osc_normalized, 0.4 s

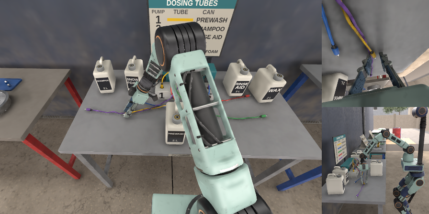R 521 338 811, -11 53 -84, -98 -22 -1, 30. Base. Camera -2 137 1450, 66 2 -75, 3 -100 0

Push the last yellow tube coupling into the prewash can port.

[0.019, -0.044, 0.064, 0.004, -0.006, 0.082, 0.57, 0.000, 0.000, 0.000]
